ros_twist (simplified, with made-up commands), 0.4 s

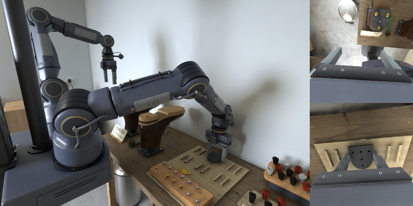R 619 -322 22, 0 0 -100, -1 -100 0, 64. L 363 257 341, 0 0 -100, 0 -100 0, 110. Base. Camera -43 -671 473, 61 75 -27, 78 -63 0

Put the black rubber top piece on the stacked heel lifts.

right_twist: {linear: {x: 0.000, y: -0.001, z: 0.098}, angular: {x: 0.00, y: 0.00, z: 0.00}}
right_gripper: {position: 0.054}
left_twist: {linear: {x: 0.000, y: 0.000, z: 0.000}, angular: {x: 0.00, y: 0.00, z: 0.00}}
left_gripper: {position: 0.110}
cmd_vel: {linear: {x: 0.000, y: 0.000}, angular: {z: 0.000}}
